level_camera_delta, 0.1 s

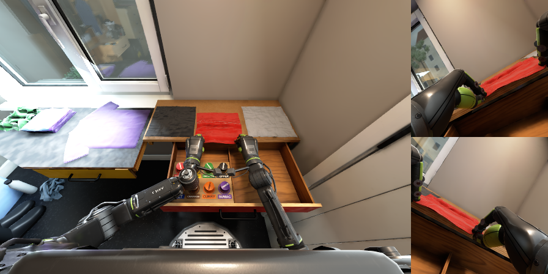R 159 531 416, -13 66 74, 1 -74 67, 0, tips 15 37 125, 25 47 124, 9 51 126, -10 41 57, -22 41 51. L -18 529 415, 14 66 74, 0 74 -67, 0, tips 14 -41 125, 23 -47 125, 8 -49 125, -10 -41 57, -21 -41 52. Base. Head 0 50. Camera 654, 0 77 64, 100 0 0

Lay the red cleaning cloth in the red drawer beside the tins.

R501486500499500500500t502524490i496491496m497487493r500502499l500501499 L500486500499500500500t503477490i497509496m497510494r500499498l500500499 B500500500 E501500
